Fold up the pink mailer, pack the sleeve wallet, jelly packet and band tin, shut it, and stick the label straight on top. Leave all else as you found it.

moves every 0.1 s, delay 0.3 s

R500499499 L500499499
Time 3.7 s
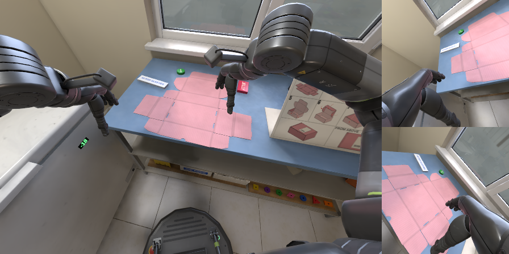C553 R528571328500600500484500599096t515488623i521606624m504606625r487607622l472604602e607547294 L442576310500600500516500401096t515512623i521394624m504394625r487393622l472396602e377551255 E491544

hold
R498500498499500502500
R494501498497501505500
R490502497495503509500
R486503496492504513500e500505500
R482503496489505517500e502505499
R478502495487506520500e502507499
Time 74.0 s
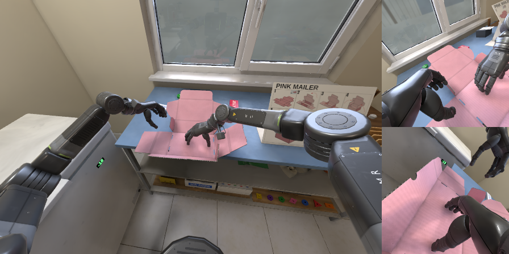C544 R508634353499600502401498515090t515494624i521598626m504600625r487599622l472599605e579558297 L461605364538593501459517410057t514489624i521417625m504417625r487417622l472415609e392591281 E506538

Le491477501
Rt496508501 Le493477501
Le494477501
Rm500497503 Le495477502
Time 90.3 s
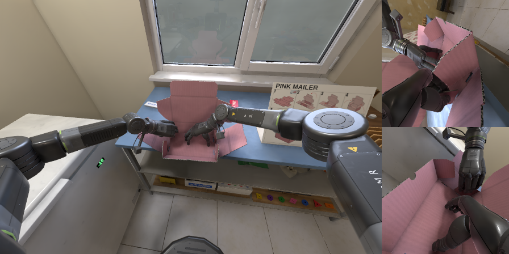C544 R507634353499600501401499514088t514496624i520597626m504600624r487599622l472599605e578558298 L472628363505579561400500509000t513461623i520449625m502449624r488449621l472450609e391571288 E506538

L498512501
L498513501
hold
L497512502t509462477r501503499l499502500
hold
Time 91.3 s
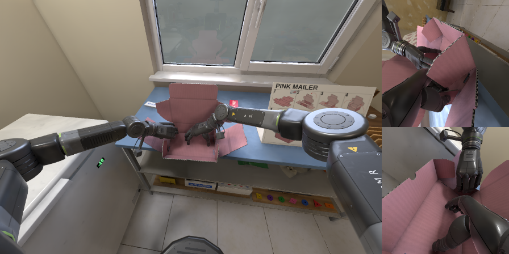C544 R507634353500600502401499514088t514496624i520597626m504600624r487599622l472599605e578558298 L472629362506578562400500509000t514460623i520449625m502449623r487449621l472450610e390572287 E506538

R506454492505499500500t504537484i500472493m501477497r500493500l500493502
R507454491506499500500t499485502i501497499m500499500r500498500l500496501
R505470493m500500501r500494500l500497501
R502489497501499500500m500499502r500491500l500493500
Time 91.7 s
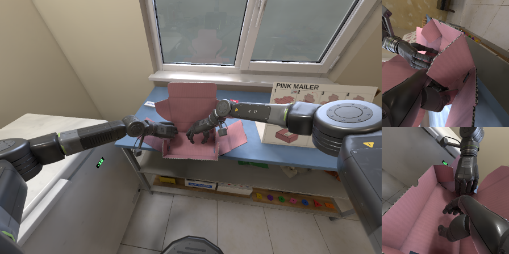C544 R509626350501600503401501513027t516537622i520574626m504585625r488591621l473593608e581551295 L472629362506578562400500508000t514460623i520448625m503449623r488449620l472450609e390572286 E506538

Rt499490502m500496501r500488500l500488500
Rm500495500r500489500l500490500 L498511499497500501500
Rt500508499i500497500m500498499r500494500l500494500
Rt500499500i500501501m500499500r500499500l500501500
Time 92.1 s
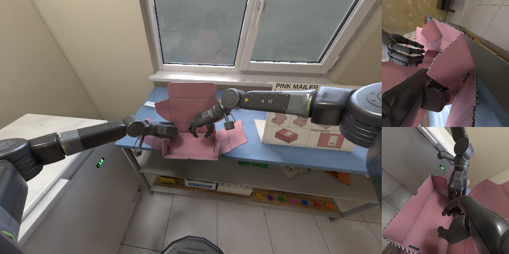C544 R511614348501600509401500512034t515525624i521570625m504578625r488583622l473586610e586541293 L472629362506578562400500508000t514460623i520448625m503449623r488449621l472450609e390572287 E506538

Rt500504499i500499500m500498500r500499500l500498500 L500500500500500500500
Rt501513496i499493498m500495499
R500499500t502525492i499486496m500492498
Rt502524492i499487497m500492498
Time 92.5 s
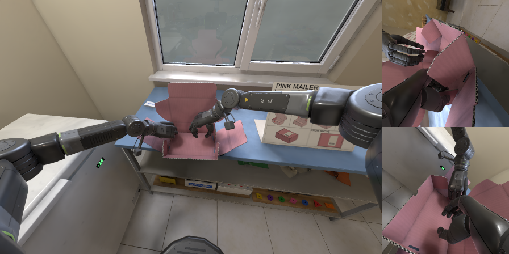C544 R511614348501600508401500512030t515526624i521570625m504573625r488573622l473576610e586542293 L472629362505578562400500509000t514460623i520448625m503449623r488449620l472450609e390572287 E506538

Rt502513495i500493498
Rt498478507i501510503m500503502r500497500l500497500
Rt498474507i501513503m500507502r499500500l500500499
Rr500501500l500501500
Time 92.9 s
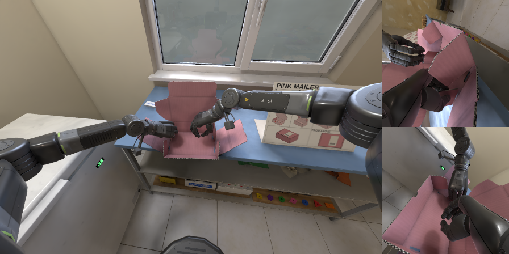C544 R511614348501600508401500512000t517547617i520558622m504566623r488572622l473574610e586541292 L472629362506578562400500509000t514459623i520448625m503449624r488449621l472450609e390571286 E506538

R502497497501500500500 L500503497
R508487488503499500500 L500509496497499500500
R516477478506498499500 L499514494496499500500
R524477469507498499500
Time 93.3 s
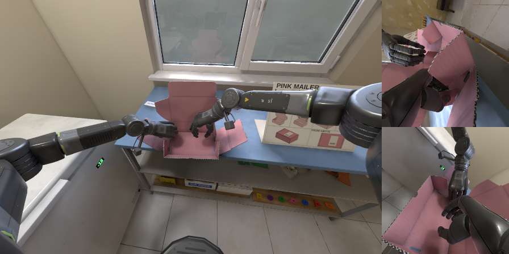C544 R511614348501600508401500512030t515525624i521570625m504570625r487571622l472573609e586541292 L472629362506578562400500509000t514459623i520448625m503449624r488449621l472450609e390572286 E506538

R528485465507497499500 L499513495497499501500
R530489462507497498500
R527490465507497498500
R516494478504498499500
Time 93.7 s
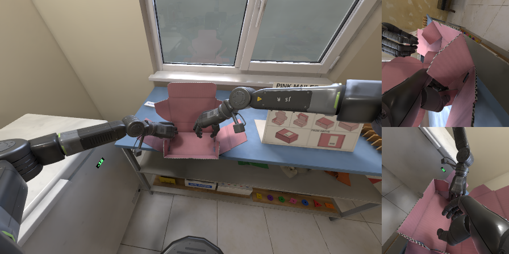C544 R516607341502599515400500510033t515523624i521571625m504571625r488572622l472574610e595533286 L472630362506578562400501508000t513459623i520448625m503449623r488449620l472451609e390572286 E506538

R506498492
hold
hold
hold
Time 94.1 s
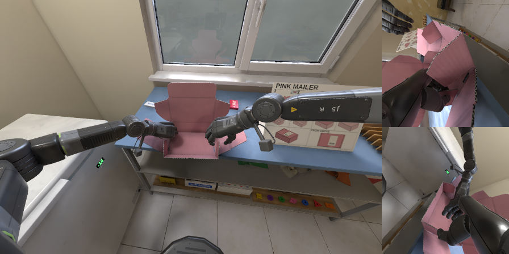C544 R527603328503597525400501506033t515523624i521571625m504571625r488572622l472574610e607526275 L471630363505578562400500507000t513460623i520448625m503449623r488449620l472451609e389572287 E506538

hold
hold
R500499499
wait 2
R500502501500499500500i500499500r500499500
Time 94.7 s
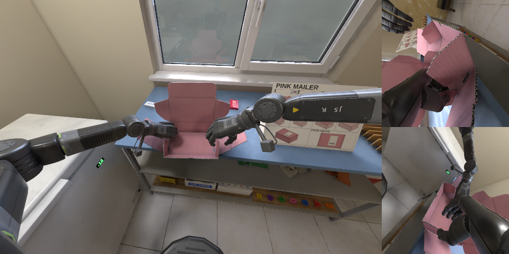C544 R527603328503597524400501506033t515523624i521571625m504571625r488572622l472574610e607526275 L472629362505578562400500507000t513460623i520448625m503449623r488449620l472451609e390572286 E506538

R503514511500497500500t500504500i500495500m500495500r500495500l500496500
R505527520500494500500
R505531519i500495500m500495500r500495500l500496500
R502527512t500503500i500496500m500496500r500496500l500495500
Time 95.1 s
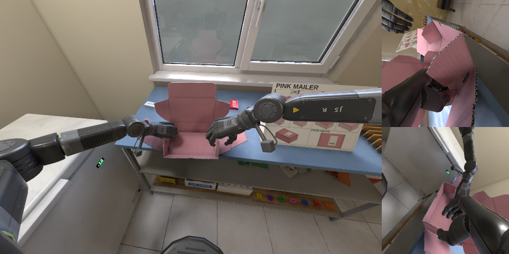C544 R527603328503597524400501505033t515523624i521571625m504571625r488572622l472574610e607527275 L472629362505578562400500507000t513460623i520448625m503449623r488449620l472451609e390572286 E506538

R501522507t500503500 L498512495
R500519505t500503500
R500511503t501506499i500496499m500498500
R500504501t500501500i499500500m499500500
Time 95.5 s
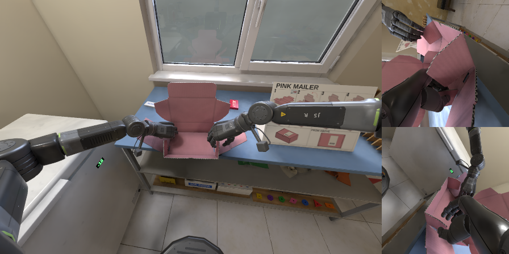C544 R528615335501597524400501500023t515527624i521565625m504565625r488566622l472569610e606537280 L471629362505578562400500507000t513460623i520448625m503449623r488449620l472451609e389572286 E506538

Rt500503499i500498499m500499499
Rt500499501i500499500m500497500r500497500l500496500
Rt500502501i500496501m500496501r500495500l500494500
Rt500502501i500497501m500496501r500495500l500494500
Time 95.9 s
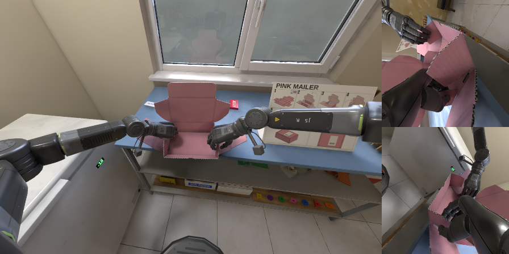C544 R529620336501597524400501500016t515531624i521562625m504563625r488564622l472567610e605540281 L471629362505578562400500507000t513459623i520448625m503449623r488449620l472451609e389572286 E506538

Rt500504500i500495500m500495500r500495500l500494500
Rt500505500i500493500m500494500r500495500l500494500
Rt500505500i500494500m500494500r500495500l500494500
Rt500505500i500494500m500495500r500495500
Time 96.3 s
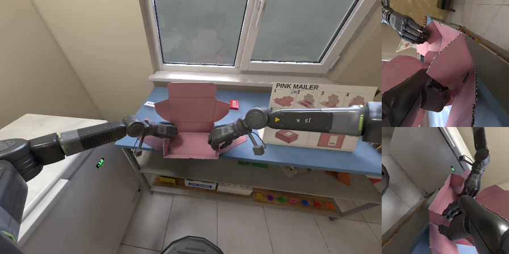C544 R529620336501597525400501500010t515533625i521558626m504559626r488559622l472560610e605540281 L471629362505578562400500507000t513459623i520448625m503449623r488449620l472451609e389572286 E506538

Rt500501499i500497499m500499499r500494500l501496499
Rt501516493i499489495m500496497r500493500l501495499
Rt504532484i498481491m501493495
Rt506541476i498475487m501490494
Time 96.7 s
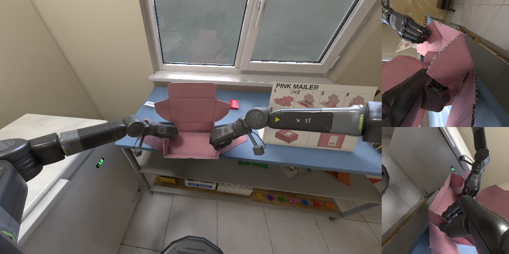C544 R529620336501597525400501500001t515537625i521553626m504552626r488553622l472554610e605540281 L471629362505578562400500507000t513459623i520448625m503449623r488449620l472451609e389572286 E506538

Rt505539477r501493497
Rm500490495r502492496
hold
Ri498475487
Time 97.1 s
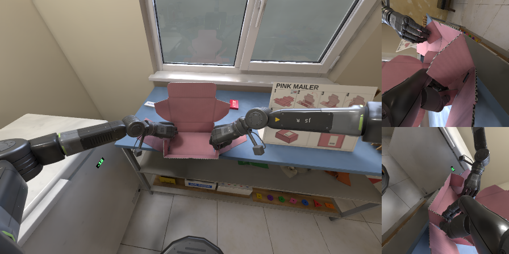C544 R529620336501597525400501500000t516540623i521553626m505551624r487549622l473549609e605540281 L472629362505578562400501507000t513459623i520448625m503449623r488449620l472451609e390572286 E506538

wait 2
R496501508503497499500
R493504516506495499500
R494507521508495500500
R499511521508498501500
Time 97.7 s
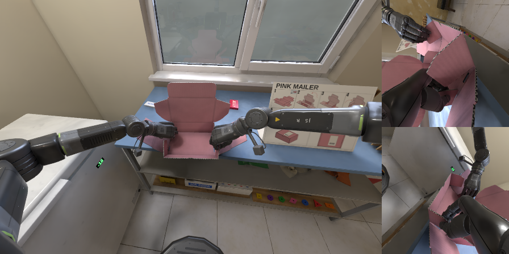C544 R529620336501597524400501500000t516540623i521552626m505550624r488547622l473549609e605541281 L471629362505578562400501507000t513459623i520448625m503449623r488449620l472451609e389572286 E506538

R500514518507499502500i497477488m500489493r502490495
R501515513506500502500
R500514507
R500512503
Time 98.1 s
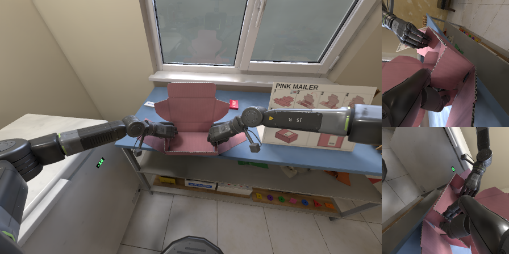C544 R527622344499594533400501494000t516539624i521551625m505551625r488550623l473549609e603545284 L471630362505578562400500507000t513459623i520448625m503449623r488450620l472451609e390572286 E506538

R500511500
R500512498i497479489r501490494
hold
hold
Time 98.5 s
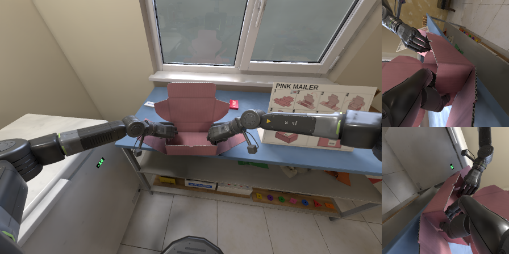C544 R527625348497593538400500494000t515539624i522551625m506551625r488550623l473549609e603549285 L471630362505578562400501507000t513459623i520448625m503449623r488450620l472451609e389572286 E506538

Rt507538477r503489494
hold
hold
L499513496502497501500
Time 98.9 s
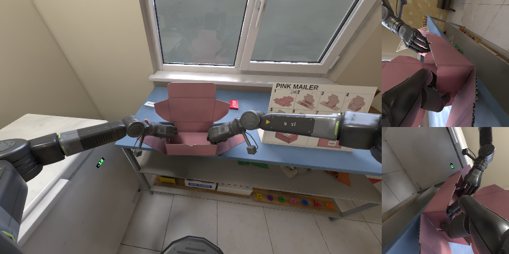C544 R527626348497592538400500494000t515539623i522551625m506551624r487550623l473549609e603550285 L471630362505578562400501507000t513459623i520448625m503449623r488450620l472451609e390572286 E506538

L499514495508495500500
L499514494510496500500
L500514494509497500500
L500513495508498500500
L499513495508499500500
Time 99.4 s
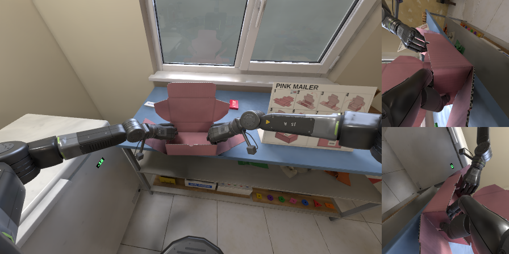C544 R527626348497592538400500494000t515539623i522551625m506551624r488549623l473549609e603550285 L471630362503572569400500503000t513459623i520448625m503448624r488449621l471450610e388573285 E506538

L499513495507499500500
L499512496506499500500
L499512496
hold
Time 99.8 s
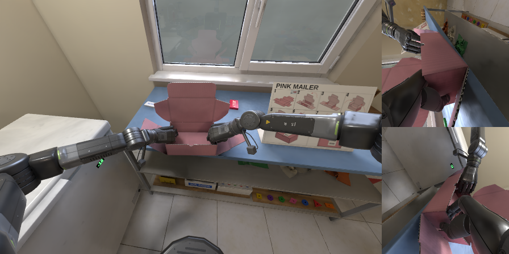C544 R527626348497592538400500494000t515539623i522550625m506551624r488549623l473549609e603550285 L471630362501562579400500502000t513459623i520448625m503448624r488448621l471449610e387580281 E506538

hold
Rt508538478r502489493
L499512497501500500500
hold
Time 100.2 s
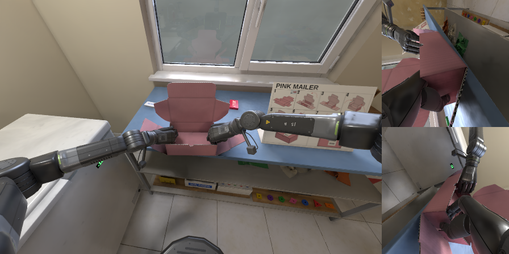C544 R527626348497592538400500494000t515539623i522550625m506551624r488549623l473549609e603550285 L471630362501560580400500501000t513460623i520448625m503448624r488448621l471449610e387582279 E506538

hold
R500507497t506530486i498485493m499491495r501493496
R500506497t502511497i499495498m499497499r500497499
R501504497500500500500t500499500i501500500m500501500r500501500
R501502498i501501500l500502500
R501500499t500499500i501502500m501502500r500502500l500503500 L498512497
R500495499t501501500i500500499m501500500r500501500l500501500
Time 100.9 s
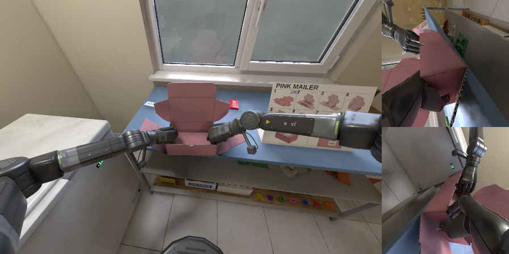C544 R527626348498592538400500494000t515538624i520551625m505551625r488549622l473549609e603550285 L471630362501560580400500501000t513460623i520448625m503448624r488448621l471449610e387582280 E506538

R500477500t501498500i500503500m501503500r500504500l500503500
R500459500500501501500t500498499i500506500m500504500r500505500l500505500
R501455500499506503500t500491500i500512500m499510501r500511500l500512500
R503463500497513506500t500488500i500514500m498515501r500514500l499516501
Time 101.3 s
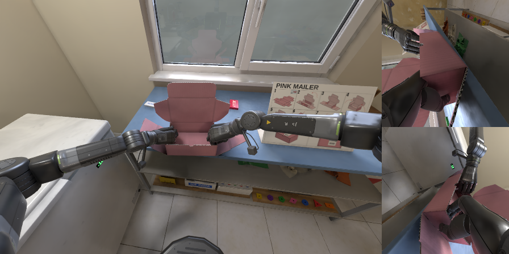C544 R527626347498592538400500494002t515536624i522553625m506552625r488551622l473551609e603549284 L471630361501560580400501501000t513460623i520448625m503448624r488448621l471449610e386582279 E506538

R505469500494522511500t500484500i499516500m498515500r500517500l500518501
R507471501492529515500t500483500i499517500m499516500r500517500l500520500
R507477502491532517500t500484500i500516500m499518500r500518500l500519500
R506483502491530516500t500490500
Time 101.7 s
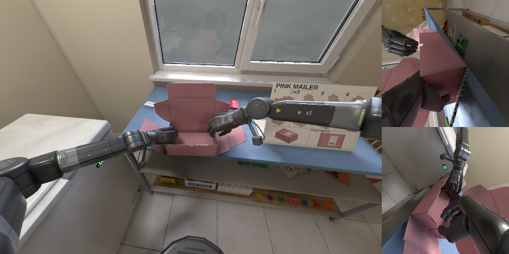C544 R527611347497593537400497499015t515530624i522562625m506560625r488559622l473560609e605540281 L471630361501560580400501501000t513460623i520448625m503448624r488448621l471449610e387582279 E506538

R504490502494523512500i500505500
R502494502497515507500m500502500
R501497501498510504500l500501500
R502496501498509504500
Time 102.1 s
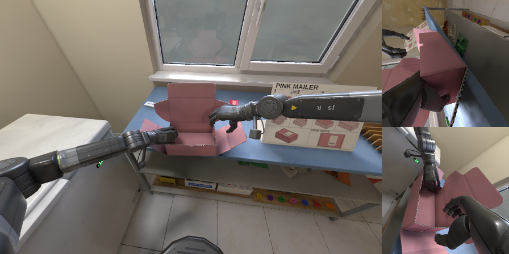C544 R530600348489595528413477544059t515509624i521584625m504584625r488584622l472588610e606526276 L471630362501560580400500501000t513460623i520448625m503448624r488448621l471449610e386582279 E506538

R502496501499509504500l501500500
R501496502499508504500e492490499
R501497502500507503500e499496498
R502498502501507502500e503502499
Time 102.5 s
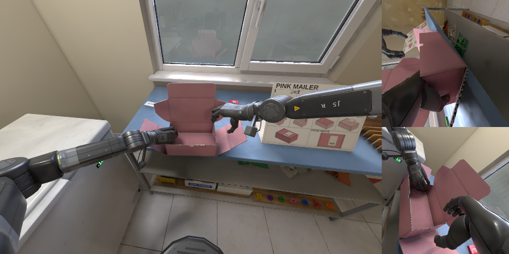C544 R531598348486595527424473559062t515508624i521585625m504586625r488585622l472589609e600517274 L472630361501560580400501501000t513460623i520448625m503448624r488448621l471449610e387582279 E506538

R502498502501507501500
R502499502501507501500e501500499
R501498502501507502500
R502498503501508503500
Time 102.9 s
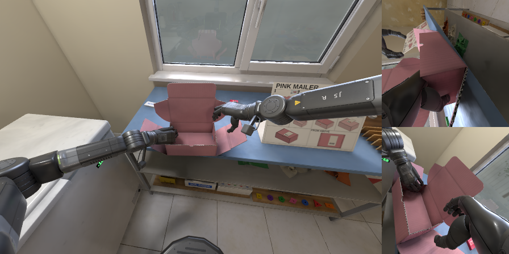C544 R532597349484595528434469568062t515508624i521585625m504586625r488585622l473588609e599514273 L472630361501560580400501501000t513460623i520448625m503448624r488448621l471449610e387582279 E506538

R502497506502512504500
R502498508503517504500e500505504
R502499509504519505500e504512506
R503500508504519505500e507518507
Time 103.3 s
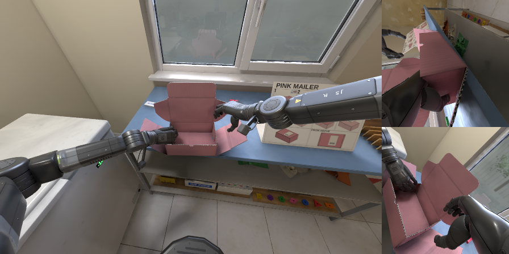C544 R532596350485594531442466574062t515508624i521585625m504586625r488585622l473588609e599514273 L471630361501560580400501501000t513460623i520448625m503448624r488448621l471449610e386582279 E506538

R503500508503518505500e508522508
R502501507502516504500e507521508
R501500504502509502500
hold
